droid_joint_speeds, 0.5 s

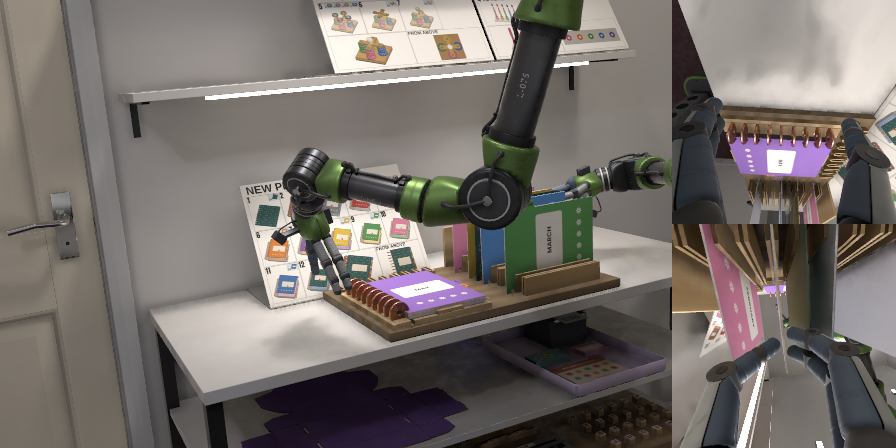R joints 23 9 73 -97 74 -14, 541 -170 945, -4 98 -21, -100 -4 -1, 7, tips 0 -13 145, 12 12 147, -12 10 147. L joints 39 9 93 34 -79 142, 494 446 894, -1 -21 -98, 100 -7 0, 126, tips 0 75 146, 12 -74 147, -12 -74 146. Torso joints 696. Base. Camera -796 1016 1295, 89 -41 -21, -43 -90 -8

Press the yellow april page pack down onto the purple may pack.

[0.00, 0.00, 0.00, 0.00, 0.00, 0.00, 1.00, 0.000, 0.008, 0.000, 0.000, -0.010, 0.000, 0.000, -0.008, 0.000, 0.00, 0.00, 0.00, 0.00, 0.00, 0.00, 0.00, 0.000, 0.000, 0.000, 0.000, 0.000, 0.000, 0.000, 0.000, 0.000, 0.000, 0.000, 0.000, 0.000]
